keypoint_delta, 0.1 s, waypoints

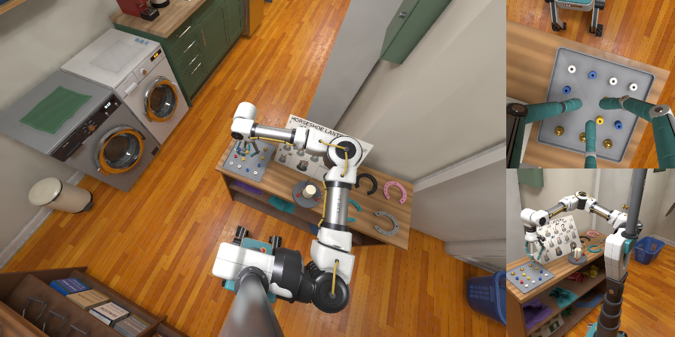R -28 848 477, 1 100 -1, -80 1 61, 28, tips 0 -20 200, 18 10 199, -18 10 200. Base. Camera 1009, 0 91 42, 100 0 0

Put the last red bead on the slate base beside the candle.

R431551550495500504503500499t500501500i500500500m500500500 B500500500
